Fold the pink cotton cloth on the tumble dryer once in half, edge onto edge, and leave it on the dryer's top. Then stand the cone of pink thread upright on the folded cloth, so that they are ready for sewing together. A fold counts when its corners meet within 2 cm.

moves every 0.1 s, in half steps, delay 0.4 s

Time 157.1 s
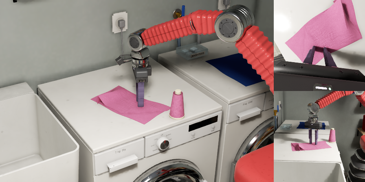C529 R509743657500600497488503599036

hold
R502502499
R502504499500502500490
R502506499500502500490
R502506499500500500490
hold
R502504499500500500490
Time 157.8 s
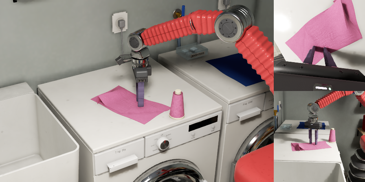C529 R509743657500600497488503599036

R502504499500500500490
R500504500500500500494
hold
hold
hold
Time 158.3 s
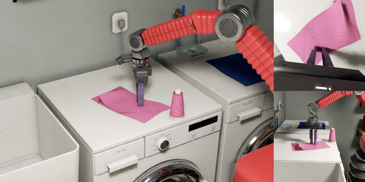C529 R509743657500600497488503599018

R502506499499498498494
R502506499499498498494
R500504500502500499495
R500506500502500499500
hold
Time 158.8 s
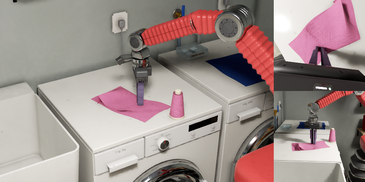C529 R509743657500600497488503599008

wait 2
R501498502
R501492502
R500486500
R501480497501500502500
R501478495
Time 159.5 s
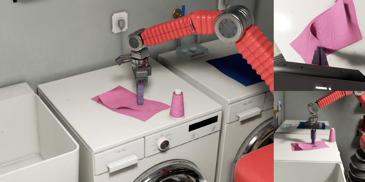C529 R509743657501600497488504599002

R500478493
R500480493
R500482493
R501488495
hold
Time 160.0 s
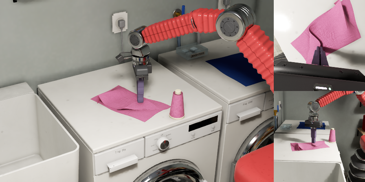C529 R509740657500600497488503599002

hold
R501492495504500500500
R502484485510500501500
R503478475518500503500
R504476467523500503500
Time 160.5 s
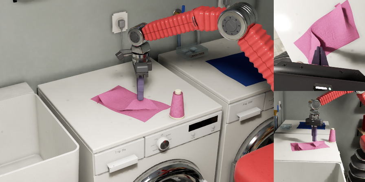C529 R509737655500600497488503599002

R505478462523500503500
R506484459523500503500
R505490457524500504500
R507498456523500503500
R507506456520500502500
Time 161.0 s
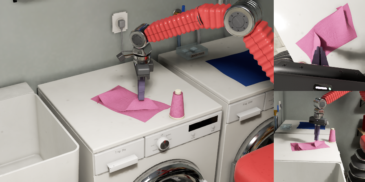C529 R510733651499600509488491599002

R505512457518500503500
R506516459515500502500
R505520462515500502500
R506524464515500502500
R506522464515500502500
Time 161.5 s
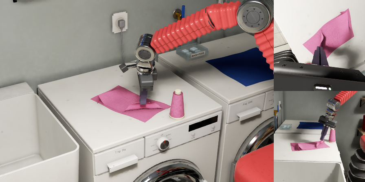C529 R511732639496595530489470595002

R504516472511500503500
R503510482507500500500
R501504490
hold
hold
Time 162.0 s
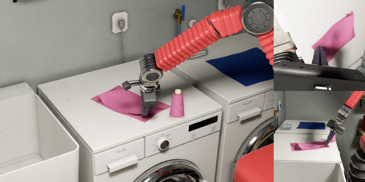C529 R513738629493590544490456589002

hold
R500498500500500500528
hold
hold
R502498499
hold
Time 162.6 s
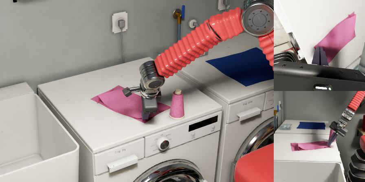C529 R513740626493588547490453588002

hold
R500498500
hold
R501494497500500500540
R501480490500500500540
R502462485500500500540
